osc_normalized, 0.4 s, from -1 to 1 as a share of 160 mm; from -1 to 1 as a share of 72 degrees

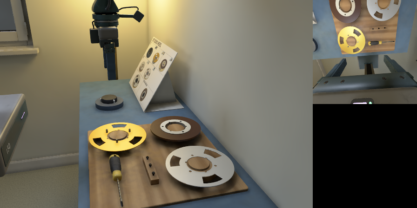R 447 27 1105, 0 0 -100, 0 -100 0, 110. Base. Camera 389 -727 1320, 23 89 -40, 97 -25 0

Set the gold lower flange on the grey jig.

[0.000, 0.000, 0.000, 0.000, 0.000, 0.000, -1.00, 0.068, 0.000, 0.000]
